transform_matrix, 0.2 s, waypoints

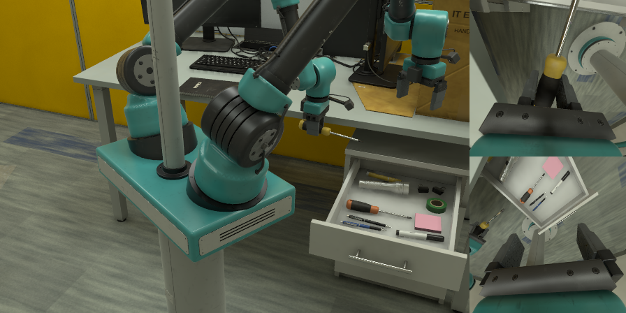R 589 -234 433, 0 0 -100, 0 -100 0, 94. L 532 81 240, 0 0 -100, -91 -42 0, 33. Camera -557 -971 990, 51 70 -49, 80 -60 -2
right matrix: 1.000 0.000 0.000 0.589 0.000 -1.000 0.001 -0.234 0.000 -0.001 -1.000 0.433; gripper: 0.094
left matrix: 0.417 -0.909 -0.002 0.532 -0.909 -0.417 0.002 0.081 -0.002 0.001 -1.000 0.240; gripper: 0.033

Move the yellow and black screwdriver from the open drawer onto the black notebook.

right matrix: 1.000 0.000 0.000 0.587 0.000 -1.000 0.000 -0.235 0.000 0.000 -1.000 0.431; gripper: 0.054
left matrix: 0.437 -0.899 -0.002 0.508 -0.899 -0.437 0.002 0.120 -0.003 0.000 -1.000 0.264; gripper: 0.000
